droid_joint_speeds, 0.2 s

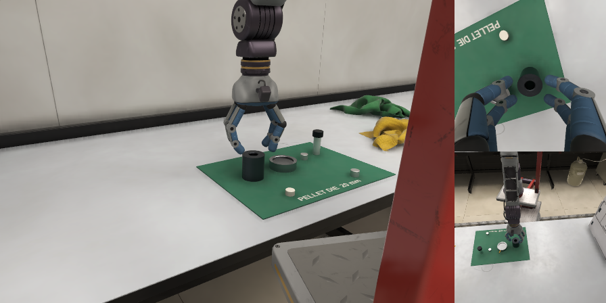R joints -18 29 119 0 31 -72, 748 149 80, 0 0 -100, 0 100 0, 52, tips 18 -36 147, 18 32 146, -18 32 146, -18 -32 146. Torso joints 356. Base. Camera 114 318 298, 93 -16 -34, -17 -99 0

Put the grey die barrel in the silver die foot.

[0.00, 0.00, 0.00, 0.00, 0.00, 0.00, 0.56, 0.000, -0.012, 0.004, 0.000, 0.025, 0.006, 0.000, 0.025, 0.006, 0.000, -0.025, 0.006, 0.000, 0.000, 0.000, 0.00]
